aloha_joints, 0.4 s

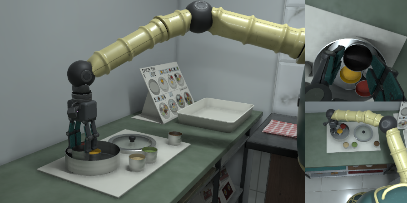R joints 106 -6 53 65 124 65 -26, 826 224 98, -1 0 -100, 99 -10 -1, 56. Torso joints 710. Base. Camera 207 1082 498, 39 -89 -23, -91 -41 4
[1.853, -0.112, 0.920, 1.139, 2.172, 1.126, -0.458, 0.50, 0.710, 0.000, 0.000, 0.000]

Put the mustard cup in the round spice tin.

[1.823, -0.118, 0.909, 1.133, 2.155, 1.103, -0.453, 0.45, 0.710, 0.000, 0.000, 0.000]
